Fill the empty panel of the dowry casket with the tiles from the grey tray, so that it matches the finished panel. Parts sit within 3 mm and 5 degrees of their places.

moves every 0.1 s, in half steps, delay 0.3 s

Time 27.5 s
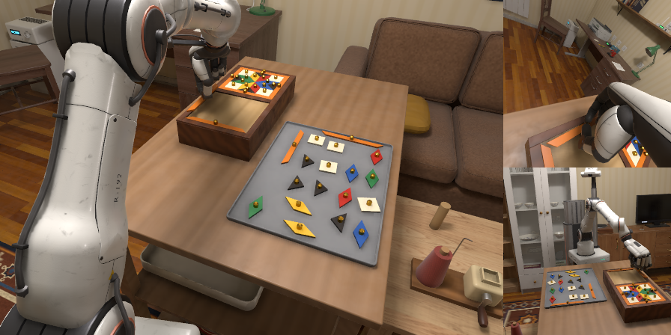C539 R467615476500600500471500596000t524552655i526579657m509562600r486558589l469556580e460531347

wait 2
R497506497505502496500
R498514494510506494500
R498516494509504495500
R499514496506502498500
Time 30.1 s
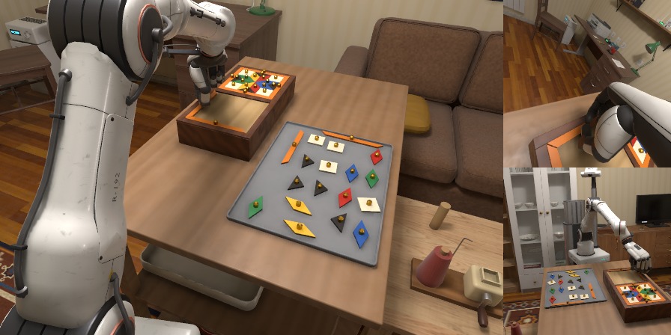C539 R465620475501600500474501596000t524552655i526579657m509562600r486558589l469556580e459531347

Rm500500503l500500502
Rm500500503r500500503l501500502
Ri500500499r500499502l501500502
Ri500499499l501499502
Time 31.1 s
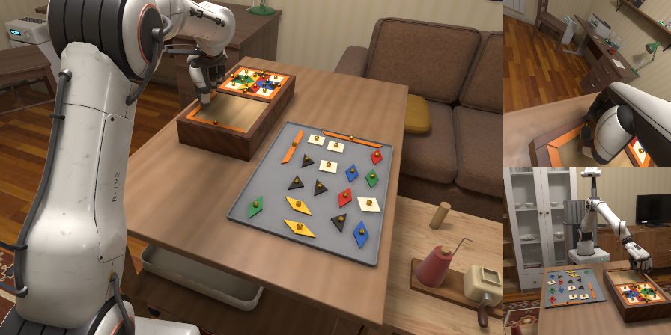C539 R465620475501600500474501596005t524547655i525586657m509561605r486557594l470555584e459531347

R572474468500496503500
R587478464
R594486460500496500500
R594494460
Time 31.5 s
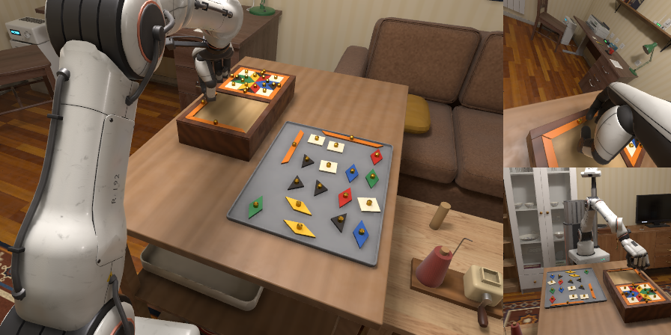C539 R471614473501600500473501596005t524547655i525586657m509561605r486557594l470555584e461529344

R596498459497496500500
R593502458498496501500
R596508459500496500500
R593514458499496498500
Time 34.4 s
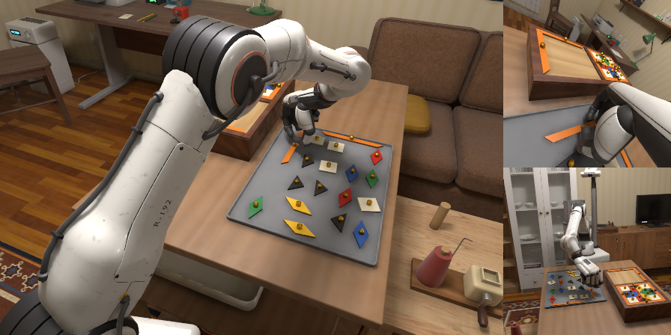C539 R533634448500600500462500593005t524547655i525586657m509561605r486557594l470555584e489539343

R499512498t501505500i501495500
R499508498
R499504498500500500500t500504500i500495500
Rt500503500i500495500
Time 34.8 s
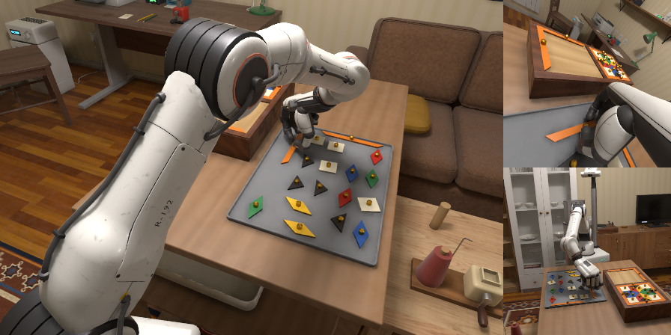C539 R533637448500600500462500593005t524547655i525586657m509561605r486557594l470555584e490540344

Rt500503500i501495500
Rt500499500i500498500
Rt500501498i500498498m500500499r500500499l500500499
Ri500499498m500500497r500500497l500500498
Rt500503499i500498499m500500497r500501496l500501497
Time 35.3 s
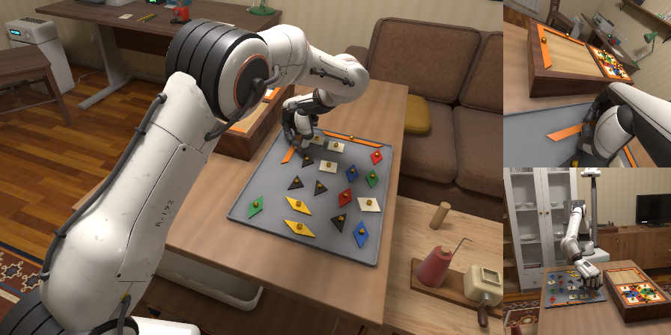C539 R533638448500600500462500593000t524552655i526579658m509561605r486557594l470555584e490540344

R499496498m500500497
R499490498l501500498
R499480498r500500499l501500499
R499472498
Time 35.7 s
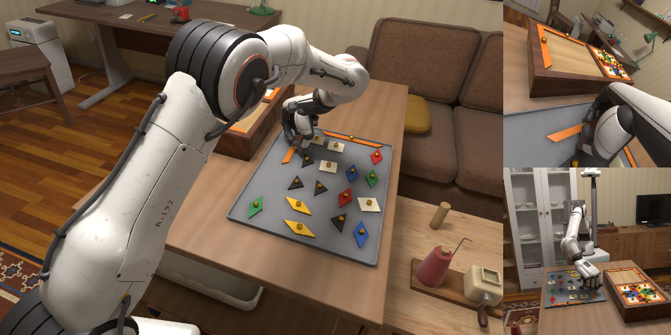C539 R533638448500600500462500593000t524552655i526579657m509562602r486557591l469556582e490540344

R498462501500504500500
R495454504500512500500
R492450506500520500500
R488450507500528500500
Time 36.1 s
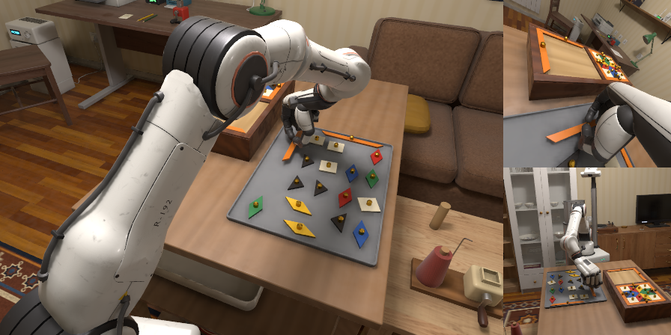C539 R533634448500600500462500593000t524552655i526579657m509562601r486558589l470556581e489539343

R485454513500534500500
R480454517500536497500
R474462522499534498500
R472466526499534498500
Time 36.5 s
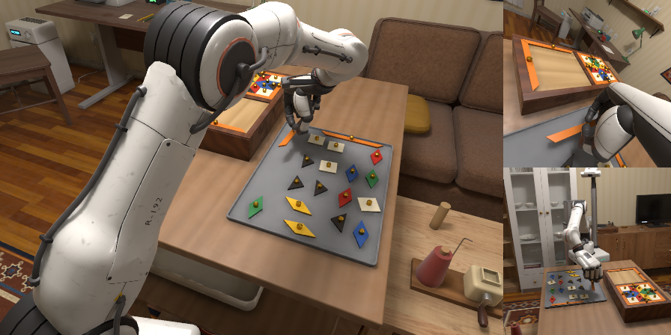C539 R531624450499600500476500597000t524552655i526579657m509562601r486558589l470556581e485534340

R469474529500534497500
R466476531502534499500
R465480532502534499500
R463484534500536497500
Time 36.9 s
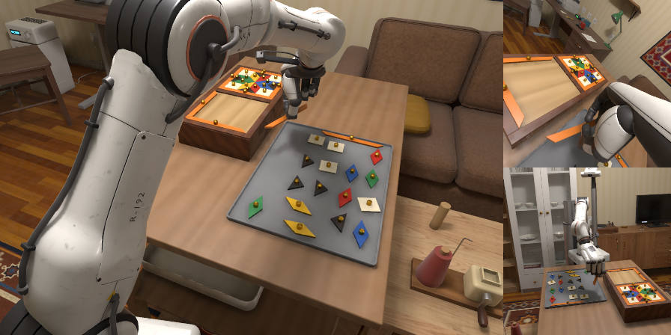C539 R527615454499600499503501600000t524552655i526579657m509562601r486558589l470556581e477529337

R463488534500534497500
R461492535502534499500
R461494535500536500500
R461496535500536500500
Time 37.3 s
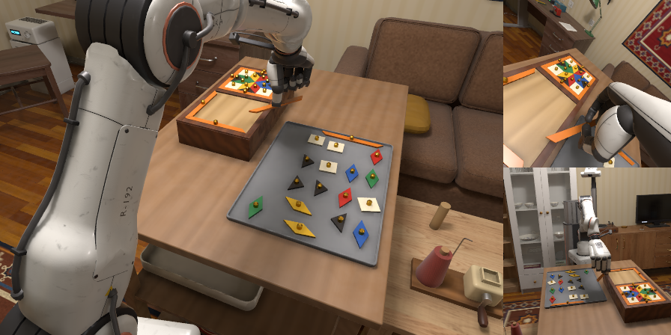C539 R519611462500600499529501596000t524552655i526579657m509562601r486558589l470556581e471527338

R464498535500534497500
R463502534500534497500
R463504534499534498500
R463506534500536500500
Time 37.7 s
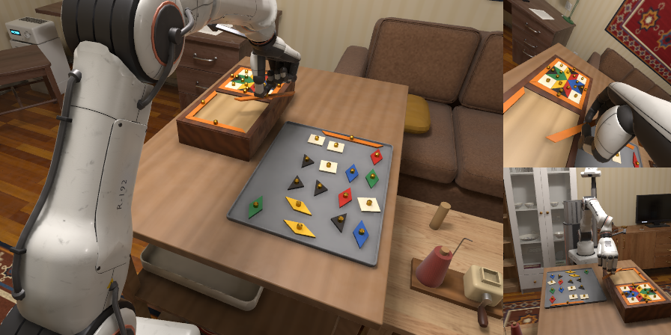C539 R511609469499600500553501585000t524552655i526579657m509562601r486558589l470556581e466529342

R463508534500536500500
R463512534499534498500
R465516532499534498500
R471518524500530500500
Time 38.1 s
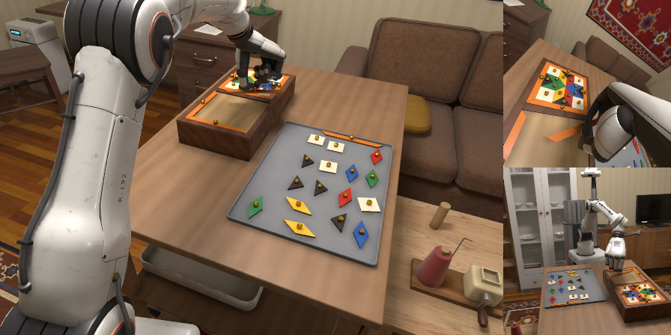C539 R503609477500600500574500567000t524552655i526579657m509562601r486558589l470556581e461534351

R480516517500524500500
R489516509500518500500
R495514504500510500500
R499510498499504498500
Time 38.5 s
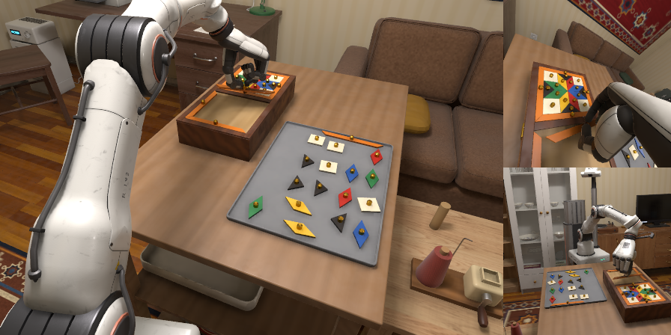C539 R496612484500600500588500547000t524552655i526579657m509562601r486558589l470556581e457544361

hold
R500502497500500500500
hold
hold
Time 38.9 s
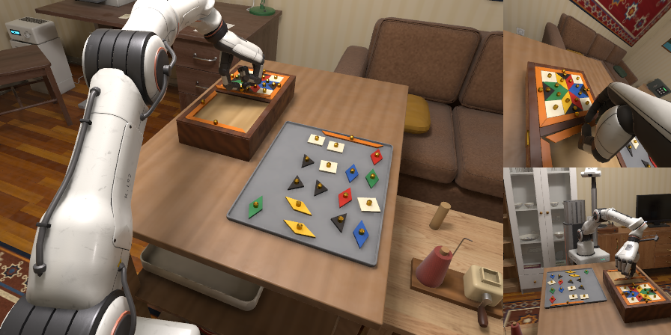C539 R494614486500600500592500538000t524552655i526579657m509562601r486558589l470556581e456550365

hold
hold
hold
R503500497
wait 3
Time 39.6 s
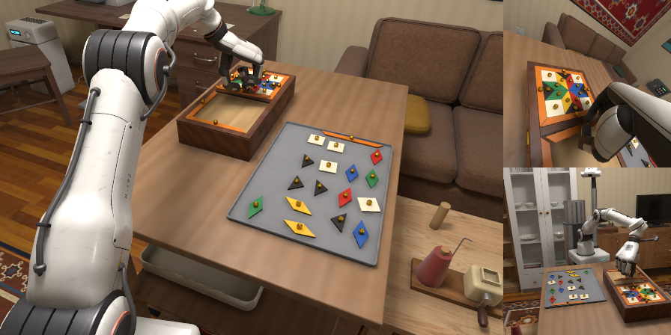C539 R494615486500600500592500538000t524552655i526579657m509562601r486558589l470556581e456550365

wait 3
R499508498499502496500
R497516500498504491500
R497520500498502491500
R500516497498500494500
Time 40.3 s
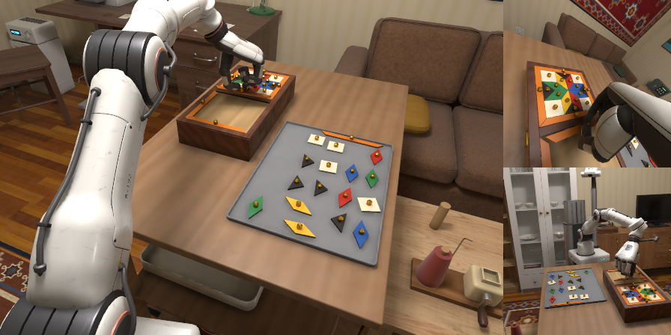C539 R495615486500600500592500538000t524552655i526579657m509562601r486558589l470556581e456550365

R500510497
R499506498
R497504500
R496504501501500502500
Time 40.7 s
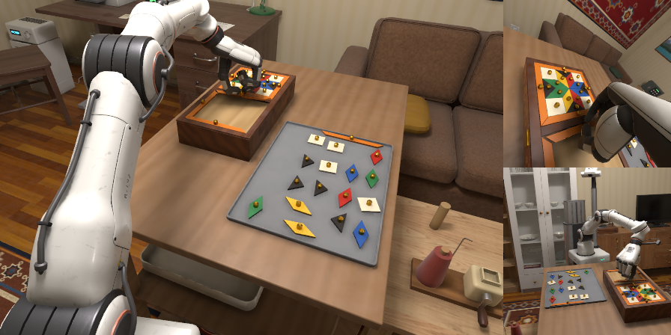C539 R495618486506600498593495537000t524552655i526579657m509562601r486558589l470556581e454552367

R494504500503502503500
R496502498
R499504498501500504500
R500504500502500506500
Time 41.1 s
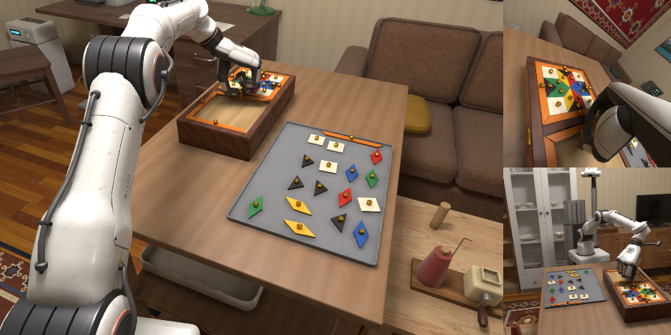C539 R494619486506600498593496537000t524552655i526579657m509562601r486558589l470556581e454552367

R502506499504500507500
R502504496
R503502497503500503500
R503502500
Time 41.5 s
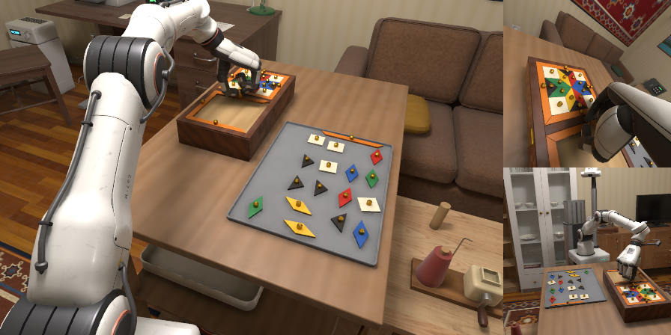C539 R493620486502600499593498536000t524552655i526579657m509562601r486558589l470556581e455552367

R503502500
R503502500t501502499m500500499
Rt500501500i500499500
Rt500499500i500501500m500500501
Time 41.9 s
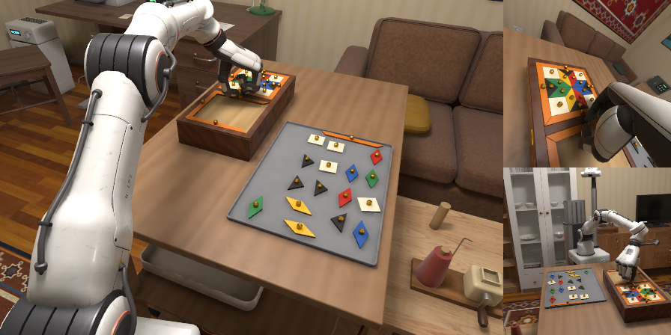C539 R493620487500600501593500536000t524552655i526579657m509562601r486558589l470556581e455551367

Rt500499500i500502500m500500501
Rt500498500i500503500
Rt500497500i499503500
Rt500495500i499505500r500500501l500500501
Rt500498500m500500502r500500503l500500502
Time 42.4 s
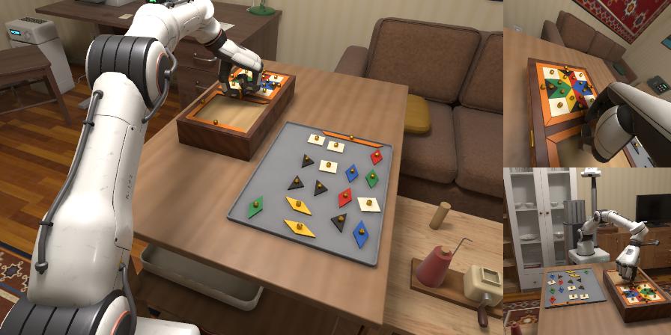C539 R494620487500600501593500536000t524551655i526580657m509562601r486558589l470556581e455552367

Rm500500503l500500502
Ri500500499m499500503r500500503l500500502
Rm499500502
Rm500500502l501499502
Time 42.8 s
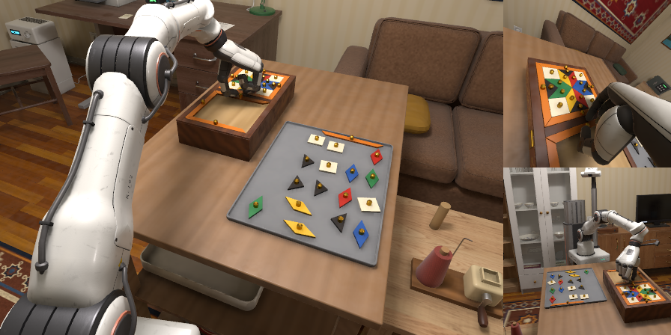C539 R494620487500600501593500536005t524547655i525585657m509562601r486558590l470556582e456552367

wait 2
R500488497
R505474496
R521464490500494500500
R543464482500488500500
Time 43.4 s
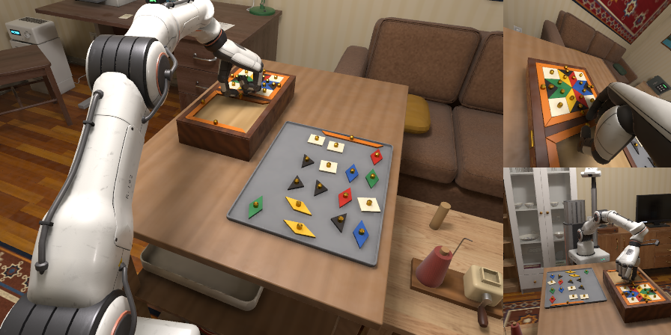C539 R494620487500600501593500536004t524548655i525586657m509561605r486558594l470555585e456552367

R568474475500484500500
R585490468500480500500
R593504464500476500500
R593510464501476502500
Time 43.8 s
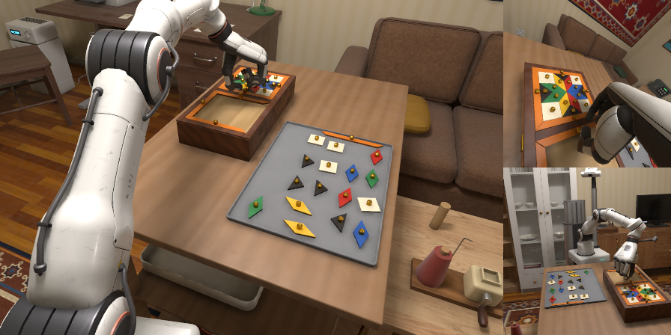C539 R498614485500600501592500540004t524548655i525586657m509561605r486558594l470555585e458549364

R593516464501476502500
R591518465500476500500
R593522464502476499500
R591524465503476500500
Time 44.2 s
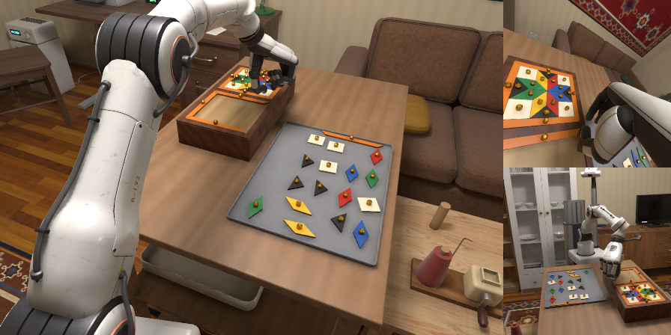C539 R517613479500600500584500555004t524548655i525586656m509561605r486558594l470555585e466542357

R593526464503478500500
R591526465502478499500
R588528465500478500500
R587532466500476500500
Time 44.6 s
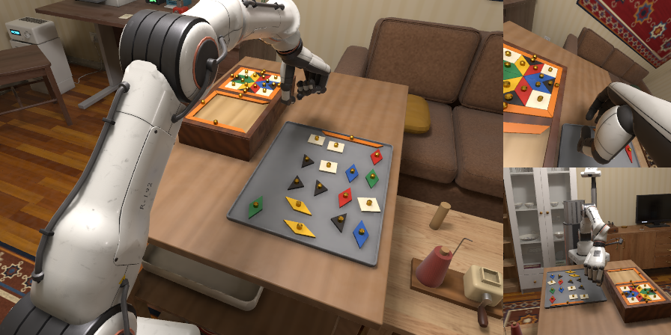C539 R537618472499600500572501570004t524548655i525586656m509561605r486558594l470555585e476540352

R587534466503476500500
R585534468503478500500
R575532471503480500500
R560532475502482499500
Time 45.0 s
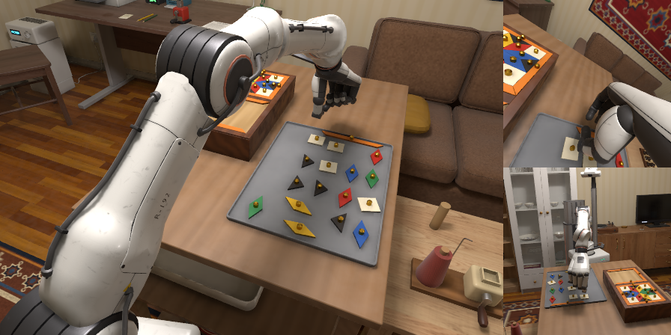C539 R557624465500600499558501581004t524548655i525586656m509561605r486558594l470555585e487545351

R541528481502486499500
R525522489500490500500
R512514495
R503510497
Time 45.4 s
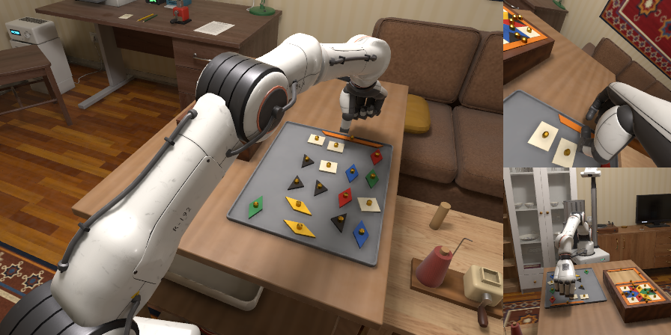C539 R574631460500600500544501590004t524548655i525586656m509561605r486558594l470555585e498553350

R497504497502500499500
hold
hold
hold
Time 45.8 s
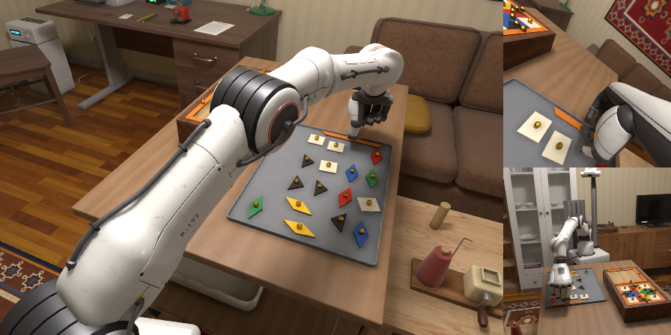C539 R577634459500600499540501592004t524548655i525586656m509561605r486558594l470555585e501557350

hold
R497500500
R496498501
hold
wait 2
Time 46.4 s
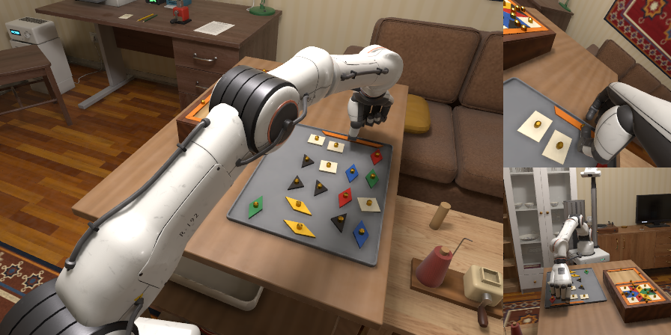C539 R577634459500600500540500592004t524548655i525586656m509561605r486558594l470555585e501557350

R496506498
R496512498
R496514498
R497512497t500503499i500497500
R497510497t501505499i501495500
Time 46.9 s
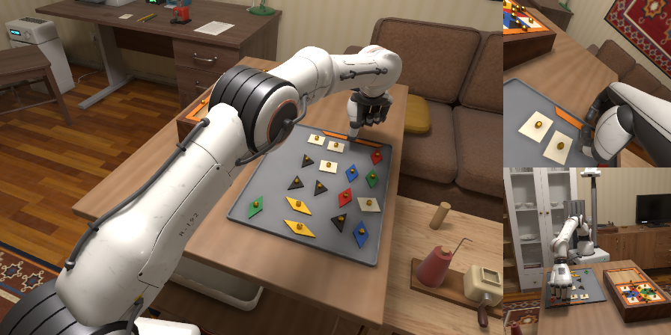C539 R577635459500600500540500592004t524548655i525586656m509561605r486558594l470555585e500557350

R499506498
R499504498t500503500i500495500
Rt500502500i500495500
Rt500503500i500498500
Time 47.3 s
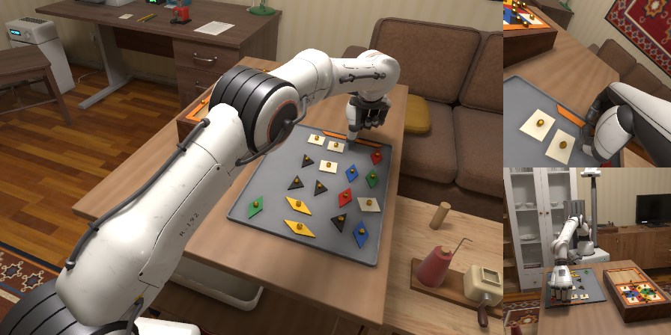C539 R577637459500600500540500592000t524551654i526582657m509561605r486558594l470555585e500557350

Rt500500499i500499498m500500499r500500499l500500499
Rm500500497r500500497l500501497
Rm500500496
R499498498t500502499i500498500r500500497l500501497
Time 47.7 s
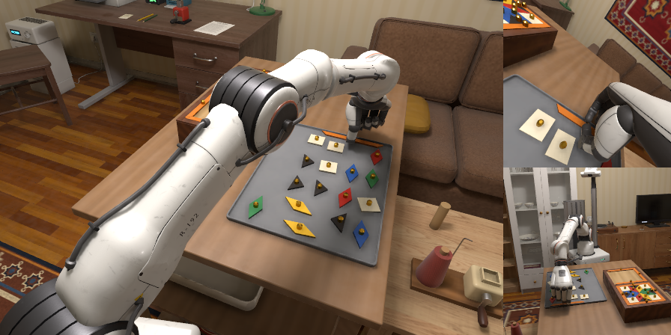C539 R577638459500600500540500592000t524553655i526580658m509561605r486558594l470555585e501557350

R499492498m500500498
R496484498
R493472498m500500499
R489464499500502500500r499500499
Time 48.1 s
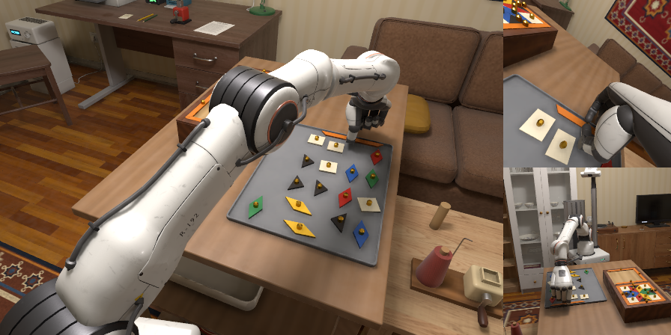C539 R577638459500600500540500592000t524552654i526579657m509561601r486558590l470556581e501557350

R476458499500508500500
R463460500500514500500
R455464499500524500500
R449470498499532498500
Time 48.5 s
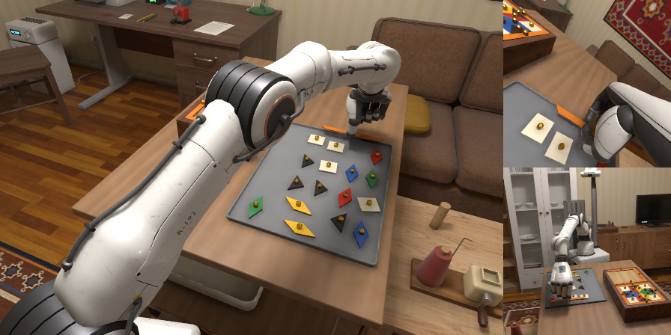C539 R575631459500600500542500591000t524552654i526579657m509562600r486557589l469557580e499555350

R446476501499534498500
R443478501499534498500
R445482499497534500500
R442482499497534500500
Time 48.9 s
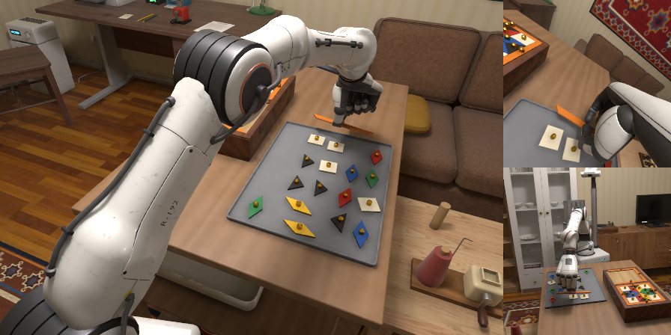C539 R565624458500600501559500581000t524552654i526579657m509562600r486557589l469557580e491544347

R442486499497534500500
R442486499499534498500
R445488499499534498500
R442490499497536500500
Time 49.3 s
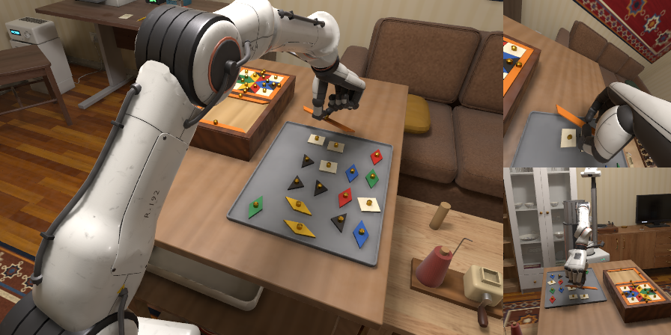C539 R554620458500600501578500563000t524552654i526579657m509562600r486557589l469557580e481537346

R442492499497536500500
R442492499497534500500
R442492499497534500500
R442492499498536501500
